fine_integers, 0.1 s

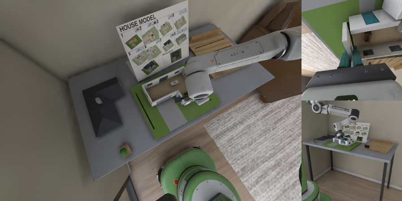R 559 -152 848, -1 -43 -90, 100 -2 0, 11. Base. Head -29 69. Camera 492 168 1350, 32 -17 -93, -48 -88 0
55911,-15158,84764,19966,19577,-4590,1134,0,0,0,-4978,11984

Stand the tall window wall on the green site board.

56010,-15211,83934,19956,19589,-4563,34,-2,5,1,-4994,11972
